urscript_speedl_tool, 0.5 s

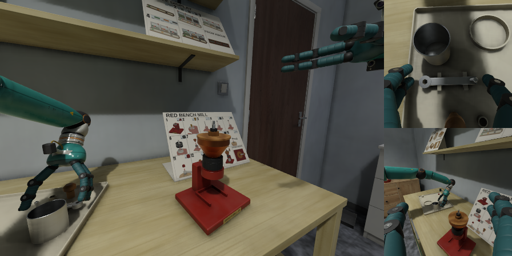R 228 -111 268, -98 7 20, 19 -6 98, 126, tips 0 -75 146, 12 74 147, -12 74 147. L -354 230 307, 15 83 -53, -98 5 -19, 113, tips 0 66 146, 12 -65 147, -12 -65 147. Base. Camera 274, 0 14 99, 100 0 0

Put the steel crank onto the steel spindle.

speedl(in_tool([0.000, 0.000, 0.000, 0.00, 0.00, 0.00]), a=5) # right
rq_move(0) # right
set_thumb([0.000, 0.000, 0.000]) # right
set_index([0.000, 0.000, 0.000]) # right
set_middle([0.000, 0.000, 0.000]) # right
speedl(in_tool([-0.013, 0.001, 0.018, 0.00, 0.00, 0.00]), a=5) # left
rq_move(26) # left
set_thumb([0.000, 0.000, 0.000]) # left
set_index([0.000, 0.000, 0.000]) # left
set_middle([0.000, 0.000, 0.000]) # left
set_base([0.000, 0.000, 0.000])
